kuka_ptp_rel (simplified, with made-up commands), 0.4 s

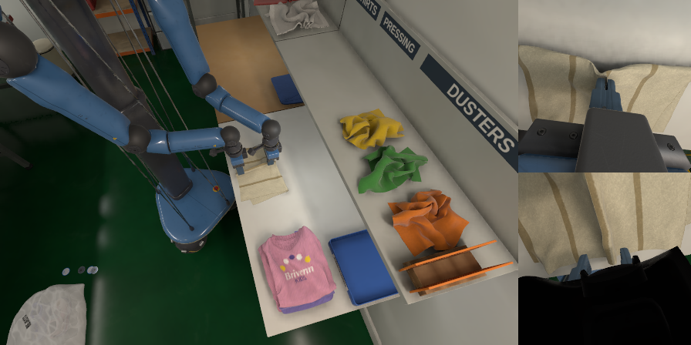R joints -48 15 69 0 -81 -3, 386 121 63, 4 5 -100, 77 -64 0, 44. L joints 3 7 77 0 -85 48, 474 233 48, -1 0 -100, 78 -63 0, 2. Torso joints 831. Base. Camera 830 -283 1002, -33 40 -86, 80 59 -3

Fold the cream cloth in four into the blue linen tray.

R: PTP_REL {A1 0.10, A2 1.02, A3 -5.07, A4 -0.01, A5 4.02, A6 -0.10}
L: GRIP(0.0)
